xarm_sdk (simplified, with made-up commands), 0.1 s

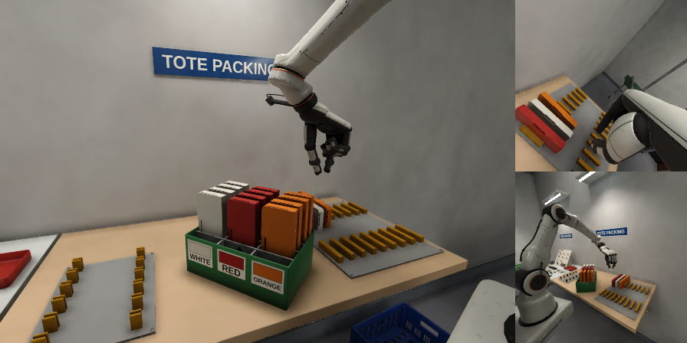R 589 -230 226, -7 -3 -100, -19 -98 5, 4, tips 21 48 177, 22 84 178, 9 62 106, -14 57 94, -30 56 84. Base. Camera 146 399 395, 74 -63 -24, -64 -77 2
arm.set_servo_cartesian([589.2, -230.0, 226.3, 177.4, 3.8, -11.0])
arm.set_gripper_position(25)
arm.move_thumb(21.1, 47.9, 176.7)
arm.move_index(22.2, 84.4, 178.4)
arm.move_middle(9.0, 61.9, 105.6)
arm.move_ring(-13.9, 57.2, 93.8)
arm.move_little(-30.1, 55.9, 84.3)
base.move(0.0, 0.0, 0.0)

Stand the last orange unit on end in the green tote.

arm.set_servo_cartesian([600.1, -270.8, 199.3, 178.3, 1.5, -15.4])
arm.set_gripper_position(24)
arm.move_thumb(21.1, 48.1, 176.7)
arm.move_index(22.0, 84.3, 178.4)
arm.move_middle(8.9, 62.4, 105.2)
arm.move_ring(-14.0, 57.2, 93.6)
arm.move_little(-29.7, 55.9, 84.3)
base.move(-0.1, 0.0, 0.0)
